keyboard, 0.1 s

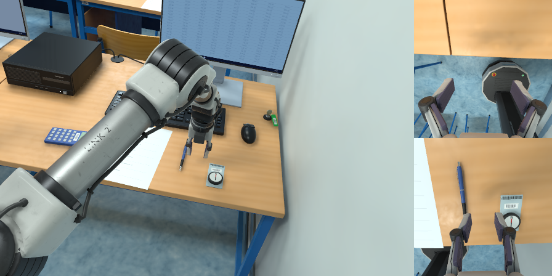R 68 706 744, 2 99 11, 99 0 -13, 42. L -696 673 699, 0 100 0, 99 0 -13, 96. Camera 1543, 9 65 75, 99 -14 0

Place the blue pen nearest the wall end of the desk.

R> a12 f4 w13 k2 L> s1
